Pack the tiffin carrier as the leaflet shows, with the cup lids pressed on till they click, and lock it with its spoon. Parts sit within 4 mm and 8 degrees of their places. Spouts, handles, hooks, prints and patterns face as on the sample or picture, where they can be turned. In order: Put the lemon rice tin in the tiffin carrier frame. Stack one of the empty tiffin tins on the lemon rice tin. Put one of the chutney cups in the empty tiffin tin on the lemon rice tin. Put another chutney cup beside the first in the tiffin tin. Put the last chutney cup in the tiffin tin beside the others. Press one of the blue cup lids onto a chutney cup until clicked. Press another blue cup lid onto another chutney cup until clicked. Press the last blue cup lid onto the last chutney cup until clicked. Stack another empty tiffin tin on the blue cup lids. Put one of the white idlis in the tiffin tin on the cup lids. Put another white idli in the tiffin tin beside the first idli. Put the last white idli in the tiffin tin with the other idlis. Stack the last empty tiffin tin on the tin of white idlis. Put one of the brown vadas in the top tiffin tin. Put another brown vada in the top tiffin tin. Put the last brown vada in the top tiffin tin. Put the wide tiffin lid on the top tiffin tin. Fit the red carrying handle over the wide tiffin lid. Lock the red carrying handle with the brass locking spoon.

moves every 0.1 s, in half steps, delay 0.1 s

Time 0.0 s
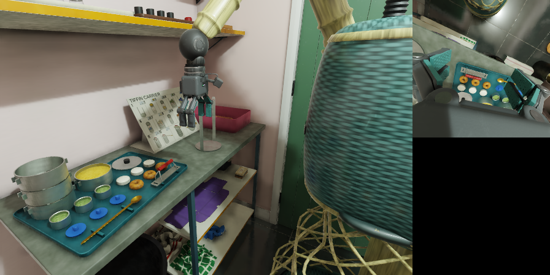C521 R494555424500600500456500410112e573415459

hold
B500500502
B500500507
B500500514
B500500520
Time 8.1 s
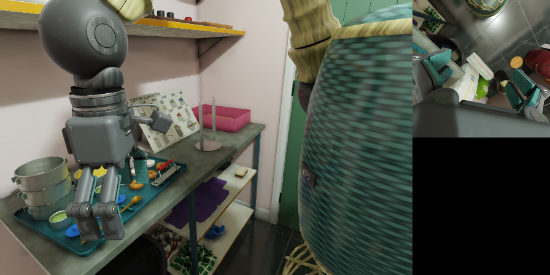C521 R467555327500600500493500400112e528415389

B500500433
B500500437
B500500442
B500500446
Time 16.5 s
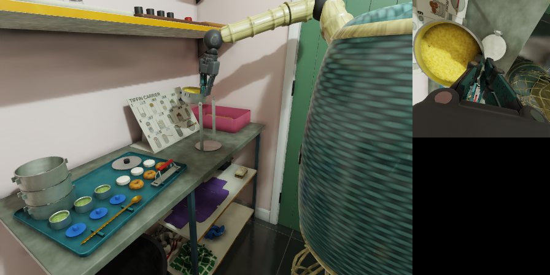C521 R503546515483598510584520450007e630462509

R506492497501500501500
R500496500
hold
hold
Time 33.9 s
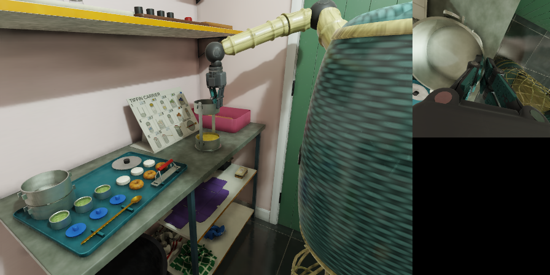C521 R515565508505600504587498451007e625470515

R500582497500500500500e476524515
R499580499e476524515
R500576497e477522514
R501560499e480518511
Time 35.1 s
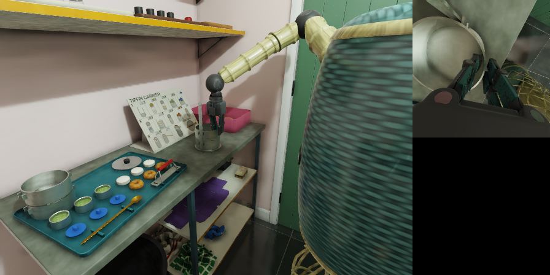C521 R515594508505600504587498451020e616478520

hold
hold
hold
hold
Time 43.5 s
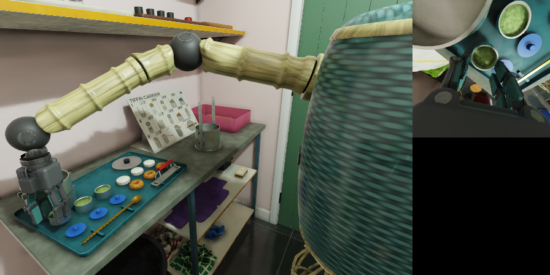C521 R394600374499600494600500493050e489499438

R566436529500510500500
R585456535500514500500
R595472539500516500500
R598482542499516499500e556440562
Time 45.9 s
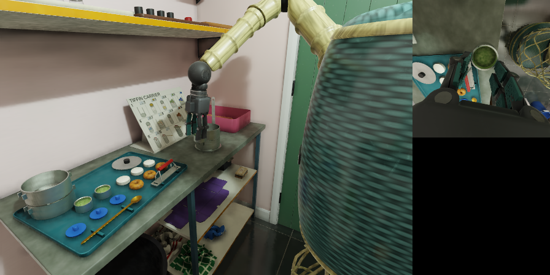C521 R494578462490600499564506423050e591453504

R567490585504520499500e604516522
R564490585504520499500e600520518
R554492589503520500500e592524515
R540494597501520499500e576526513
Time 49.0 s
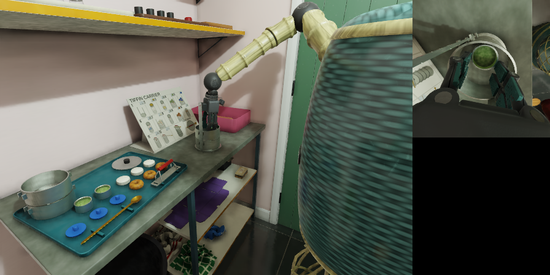C521 R505593516491599505536508407060e611471516

hold
hold
hold
R500480497
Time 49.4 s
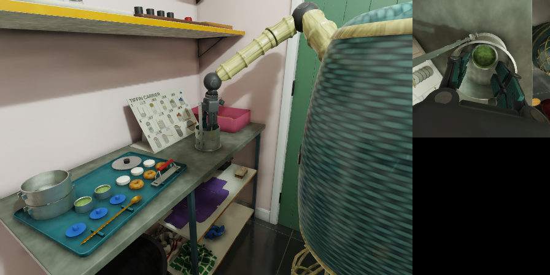C521 R505593516491599505536508407055e611471516

R499462496500502500504
R499458493
R502466484500506500500
R514478462500522500500e512478486
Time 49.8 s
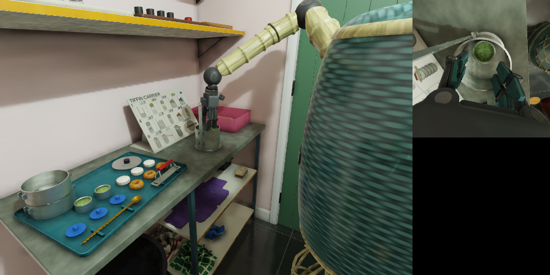C521 R505585515491599506533508406059e614467514

R527490438500538500500
R529496420499546501500
R521498411497550500500e474450470
R494502412497552500500e440450469
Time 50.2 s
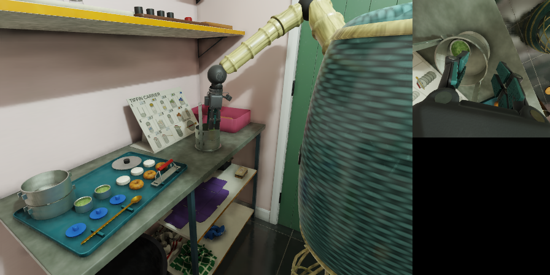C521 R511584499492599508500508400059e612458508

R465504417497552500500e410450464
R441508421497550500500e388460460
R427508429497544500500e382470460
R417508433497540503500e381478459
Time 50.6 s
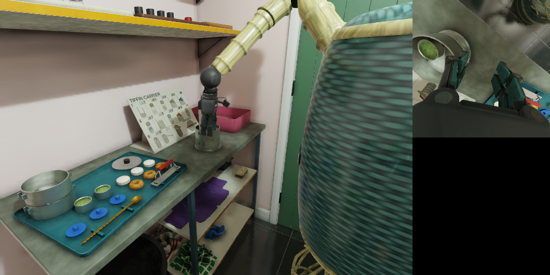C521 R500585482496599509463507407059e589448499

R412510437497540503500e384486456
R414510438497538503500e389492453
R412510440497538503500e395496451
R411510441497538503500e398500448
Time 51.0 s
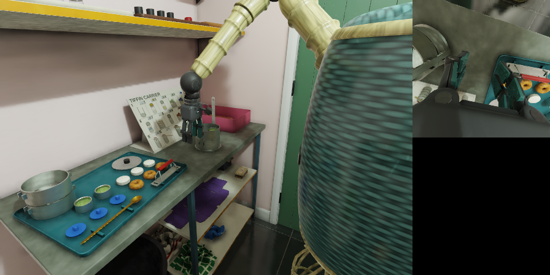C521 R481588468497600509437506422059e564445487

R411512441498536504500e402504447
R411512441500536503500e407508445
R414512441500536503500e410512443
R412512443498536504500
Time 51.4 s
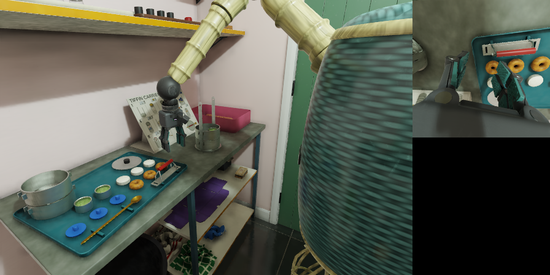C521 R460591453499599510416504446059e542447474

R412514443498538504500
R414514441500538503500e420522436
R412514440500536503500e425526439
R414516441500536503500e427530437
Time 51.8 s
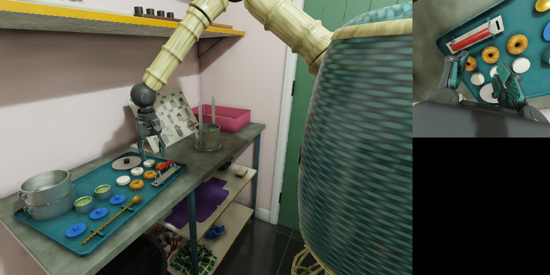C521 R443594441500599510405503469059e525451460

R415518443500536503500e431532436
R417518441500536503500e434536433
R415520440501536504500e437540433
R417520441501536504500e439544436
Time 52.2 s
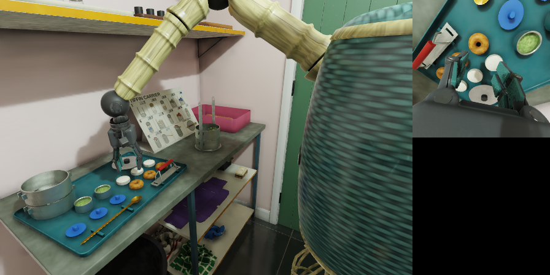C521 R424598428501599511400502497059e509460445

R422518444500534503500e445544439
R439514456500526503500e457538452
R458510471500518503500
R479504487
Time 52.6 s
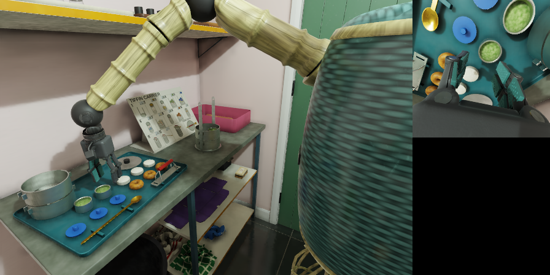C521 R411601417503599510402501518059e500468434

R494500497501502501500
hold
hold
hold
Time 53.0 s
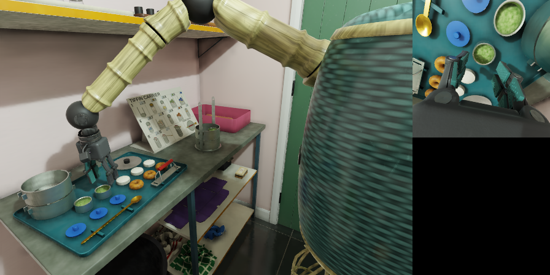C521 R410601417502599511402500519059e499469432

hold
R501502501
hold
R501500501
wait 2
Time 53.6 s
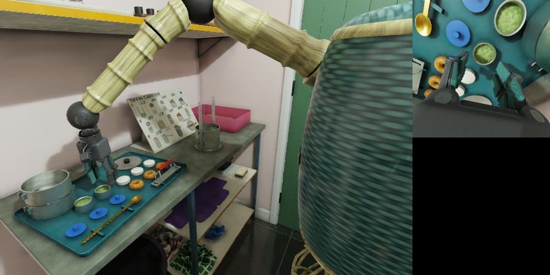C521 R410602417502599511402500519059e500469433

hold
R500512500
R500524500
R500528500
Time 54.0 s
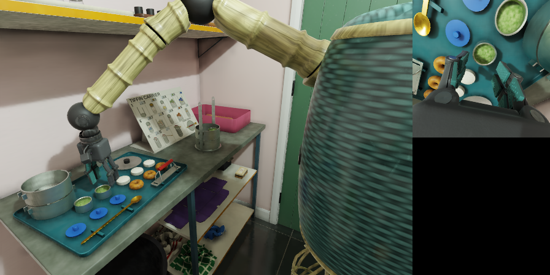C521 R410605417502599511402500519059e499470432

R499524501
R501514501
hold
R500500500
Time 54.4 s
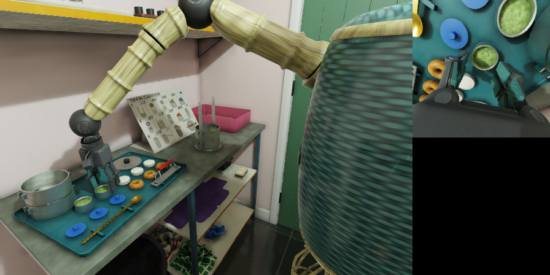C521 R410608418502599511402500519059e498472432

R500500500499500499488
hold
hold
hold
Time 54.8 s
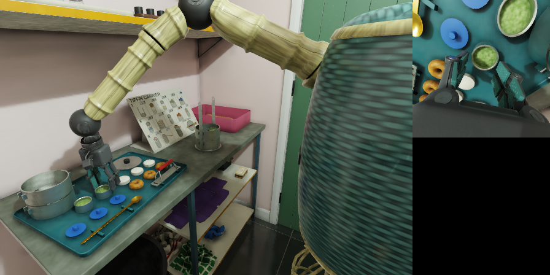C521 R410608418503599510402501519059e497473433

hold
hold
hold
hold
R501480501501500501496
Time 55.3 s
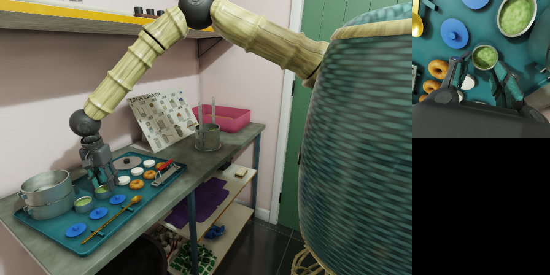C521 R410608418503599510402501519050e497473433

R507460504e517472509
R532448519500502500500
R558446538
R576454551
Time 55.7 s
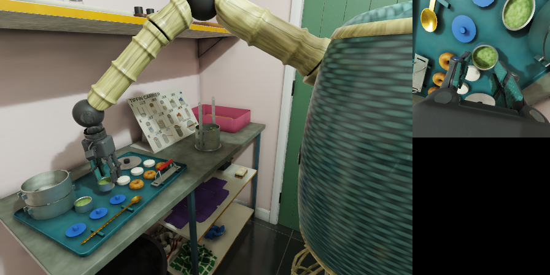C521 R417598422502599511402500520050e504462436

R585464557499502499500e561442547
R588470557499502496500e562450551
R589474559e563452545
R592476559500502497500e564452541
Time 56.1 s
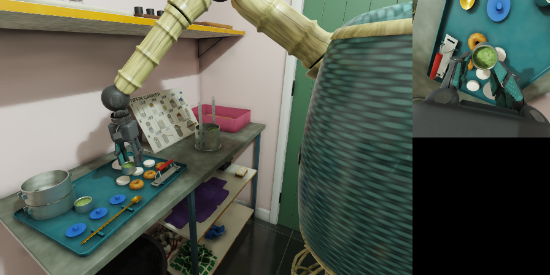C521 R436591435503599510402501521050e518450446

R592476559500502497500e565456540
R590478557e567460538
R590480557500502497500e570462539
R593480558e571466537
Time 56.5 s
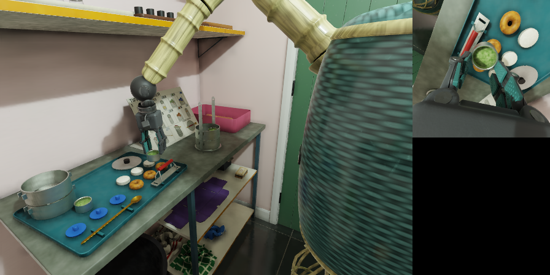C521 R456586449504599510402502522050e533440455

R595480556499502496500
R593482558
R592484559e573474533
R592486556502500496500e574478534
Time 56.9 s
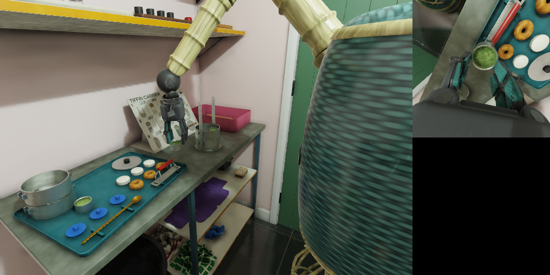C521 R476582462505599509403503523050e550433464

R593486558502502496500e577480532
R590486560e578482530
R589486562499502496500e581486530
R586486567e583492532
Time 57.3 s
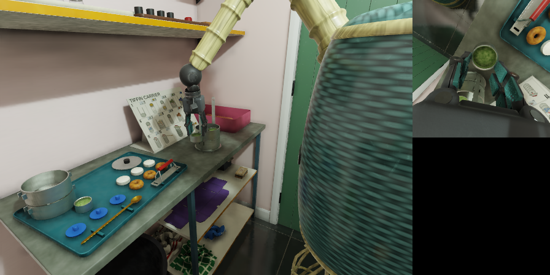C521 R496580475507599508403505524050e568429471

R580486576e581496533
R573486582502500496500e578500533
R563486589e573508533
R546488595502500496500e560516534
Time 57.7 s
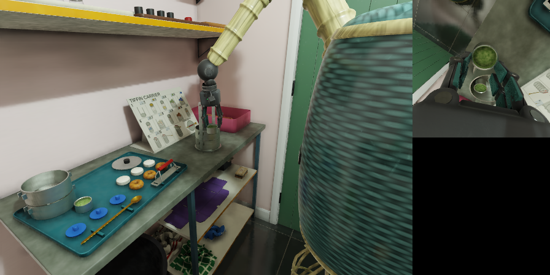C521 R512577493509599508403506524050e587430480

R524492595e539522538
R484502584502496496500e499530537
R449508568502492496500e464536532
R439512547501492499500
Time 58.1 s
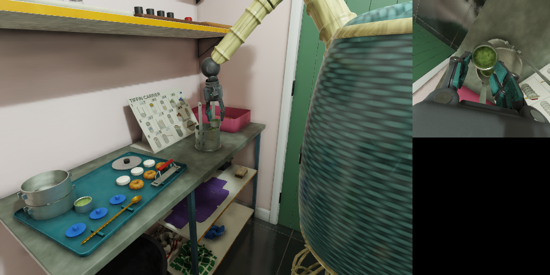C521 R508577512511599508403509520050e588437488

R451510524
R474502508501498501500
R490498501
hold
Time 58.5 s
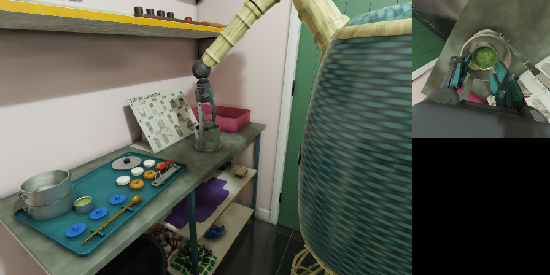C521 R503578514511599509402509519050e583439490

R499500499
hold
hold
hold
R500498497
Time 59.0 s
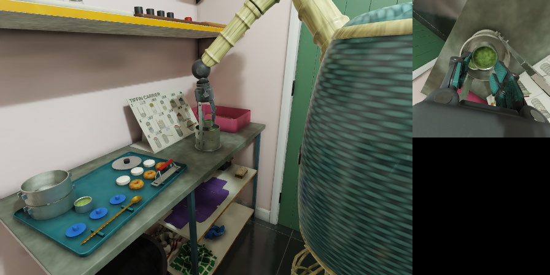C521 R503578514511599509402509519050e583439490

hold
R499498499
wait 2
R500514497
R500530494e483512508
R499540496e478518512
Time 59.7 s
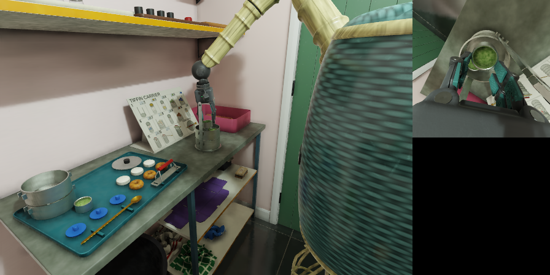C521 R503583513511599509402509519050e581440490

R499542496e476518509
R500538494e477516508
R502532496e481514507
R500524497e484510504
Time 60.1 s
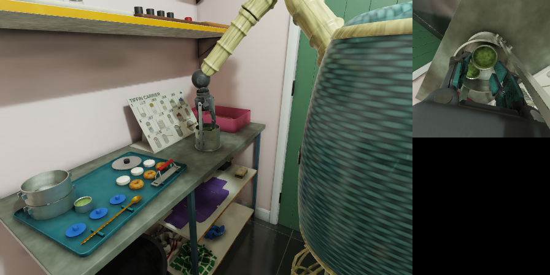C521 R503590513511599509402509519050e576444492

R501516499e489508503
R500508500e496504501
R499502499500500500510e499502501
R500498497500500500505
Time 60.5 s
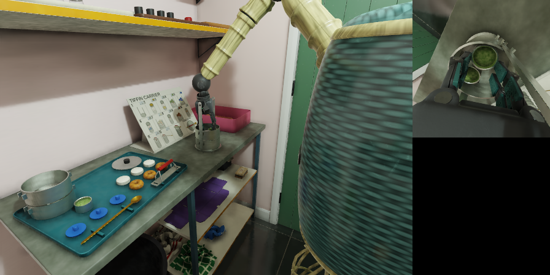C521 R503593513511599509402509519051e574445492

hold
hold
R500500500
hold
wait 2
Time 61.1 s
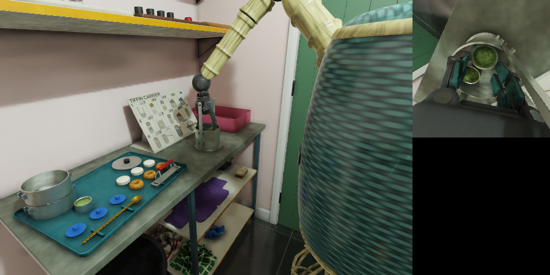C521 R503593513511599508402509519055e574445492

R500480500
R501460501500498500504
R507452499e534482492
R517454495500496500500e543482495
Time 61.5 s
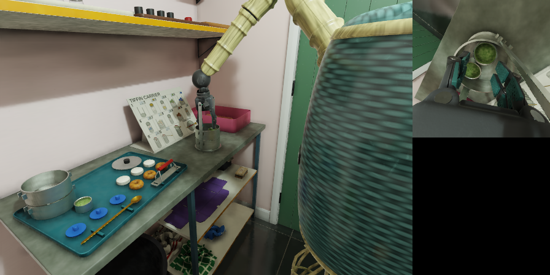C521 R504585512510599509402509518059e579442491

R543468484497490500500e562480499
R566486468494484503500e575484500
R558498448494480503500e562490502
R533504433493476501500e535494502
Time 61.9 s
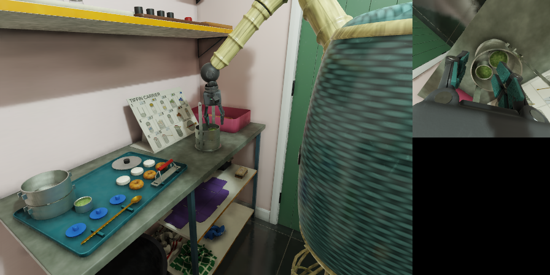C521 R516582504507600506400507504059e593438491

R494508418492474500500e497498500
R466512409492476500500e468504498
R451512408493478501500e449508496
R443510411493478501500e441510496
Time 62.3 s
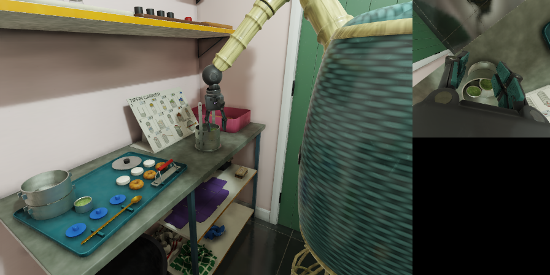C521 R510584487506600503401507488059e588438490

R434510413493480501500e432514495
R430512418492480500500e428518494
R426510419492480500500e427522495
R423510422493482501500e425524494
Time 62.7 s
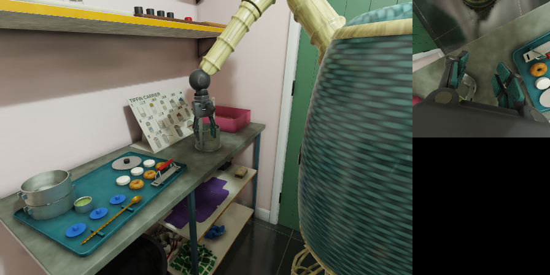C521 R496586468507600499404506472059e572441488

R423512424493482501500e425528494
R420512427492482500500e424532492
R415512431492482500500e424536490
R413512434492482500500e425538488
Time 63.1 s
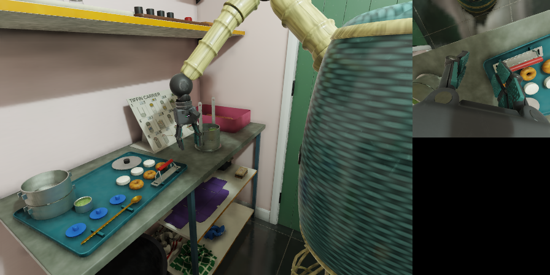C521 R476589451508599494410505457059e555448485

R414512433492482500500e424540487
R414510433493482501500e424542484
R413512434493482501500e426544480
R413512434493484498500e424546475
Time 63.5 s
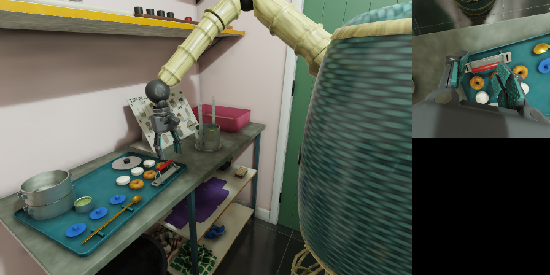C521 R458592436511599490417504444059e538456480

R414512436493484498500e426546471
R415514434494482500500e427546467
R415514434494482500500e429550463
R415512434494484500500e430550459
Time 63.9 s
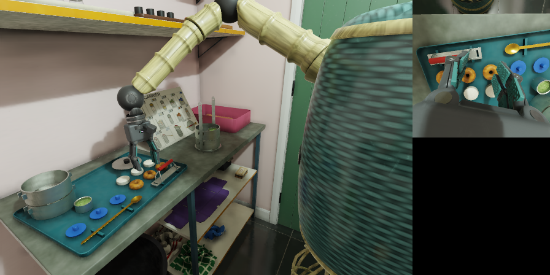C521 R439595421514598488425503434059e521467472

R415514434496484498500e432554457
R417514436497482500500e432556452
R418516434497482500500e435556446
R417516433494482500500
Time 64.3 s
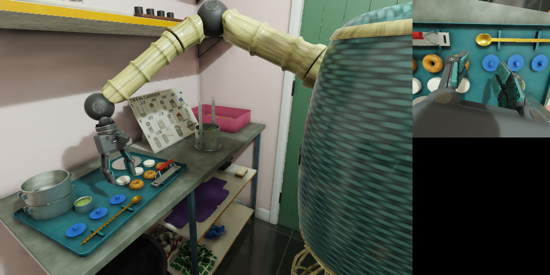C521 R423597408517598488434502425059e506479461

R415516434496484498500
R421516440497484500500
R439512450497488500500e459548448
R460508466499492501500e471538467
